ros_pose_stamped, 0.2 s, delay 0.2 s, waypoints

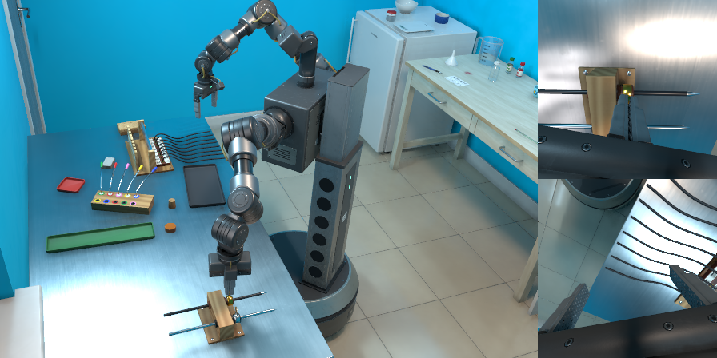R 453 62 940, 0 0 -100, 0 100 0, 110. L -127 836 883, 0 0 -100, -81 -58 0, 2. Base. Camera -690 1789 2009, 36 -74 -56, -88 -47 5
right_pose: {position: {x: 0.4527, y: 0.0624, z: 0.9398}, orientation: {x: 0.000, y: -1.000, z: 0.000, w: 0.000}}
right_gripper: {position: 0.1100}
left_pose: {position: {x: -0.1269, y: 0.8356, z: 0.8829}, orientation: {x: 0.889, y: -0.457, z: 0.001, w: 0.002}}
left_gripper: {position: 0.0017}
base: {forward: 0.0000, left: 0.0000, turn_left: 0.000}

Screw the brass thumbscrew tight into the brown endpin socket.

right_pose: {position: {x: 0.4529, y: 0.0623, z: 0.9399}, orientation: {x: 0.000, y: -1.000, z: 0.000, w: 0.000}}
left_pose: {position: {x: -0.1275, y: 0.8358, z: 0.8835}, orientation: {x: 0.937, y: -0.349, z: -0.001, w: 0.000}}
left_gripper: {position: 0.0287}
